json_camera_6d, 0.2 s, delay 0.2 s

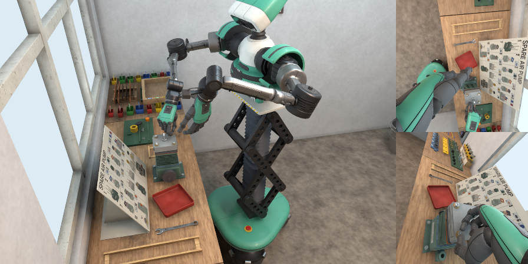R -122 8 1533, 4 83 56, -36 53 -76, 1, tips 18 34 106, 20 57 109, 7 44 64, -10 41 57, -22 41 52. L -54 -61 1177, -62 0 78, -27 -94 -22, 10, tips 69 -88 87, 29 -109 120, 5 -116 127, -18 -110 121, -41 -93 104. Base. Camera 1057, -4 -83 -56
{"right": {"position": [-0.122, 0.008, 1.533], "rotation": [0.932, 0.173, -0.319, -0.361, 0.534, -0.765], "gripper": 0.001, "thumb": [0.018, 0.034, 0.106], "index": [0.020, 0.057, 0.109], "middle": [0.007, 0.044, 0.064], "ring": [-0.010, 0.041, 0.057], "little": [-0.022, 0.041, 0.052]}, "left": {"position": [-0.054, -0.061, 1.177], "rotation": [-0.733, 0.350, -0.583, -0.274, -0.937, -0.219], "gripper": 0.010, "thumb": [0.069, -0.088, 0.087], "index": [0.029, -0.109, 0.120], "middle": [0.005, -0.116, 0.127], "ring": [-0.018, -0.110, 0.121], "little": [-0.041, -0.093, 0.104]}, "base": [0.000, 0.000, 0.000]}

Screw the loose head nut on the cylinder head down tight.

{"right": {"position": [-0.123, 0.008, 1.534], "rotation": [0.845, 0.272, -0.460, -0.533, 0.487, -0.692], "gripper": 0.000, "thumb": [0.020, 0.044, 0.101], "index": [0.021, 0.046, 0.101], "middle": [0.007, 0.045, 0.062], "ring": [-0.010, 0.041, 0.057], "little": [-0.021, 0.041, 0.051]}, "left": {"position": [-0.054, -0.062, 1.178], "rotation": [-0.733, 0.350, -0.583, -0.274, -0.937, -0.218], "gripper": 0.010, "thumb": [0.068, -0.087, 0.087], "index": [0.029, -0.110, 0.120], "middle": [0.005, -0.117, 0.127], "ring": [-0.018, -0.110, 0.121], "little": [-0.041, -0.093, 0.105]}, "base": [0.000, 0.000, 0.000]}
